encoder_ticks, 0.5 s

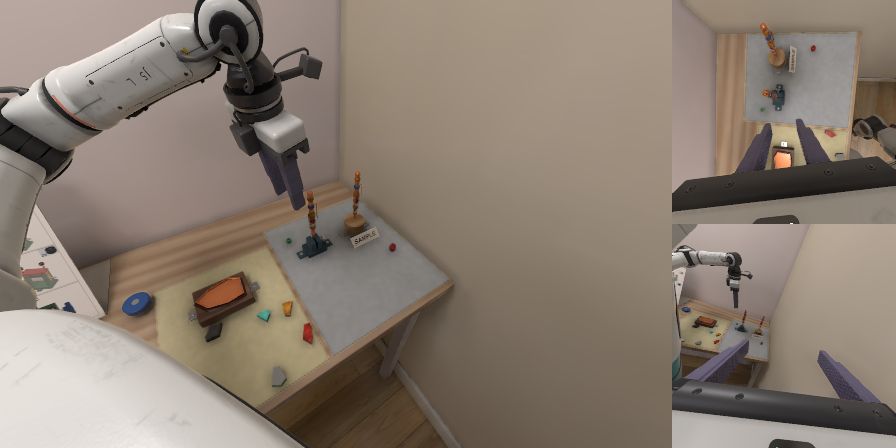R joints -5 71 83 119 -49 94 -16, 279 -335 488, 67 66 -34, 74 -62 26, 128. L joints 96 62 -71 115 -88 104 33, 437 291 244, 21 2 -98, -32 -94 -9, 45. Torso joints 343. Base. Head 28 43. Camera 144 39 516, 65 34 -68, 46 -89 0
1993,2859,2987,3407,1490,3122,1861,128,3140,2754,1237,3358,1049,3235,2425,45,343,0,0,2048,2362,2533

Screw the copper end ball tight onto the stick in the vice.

done
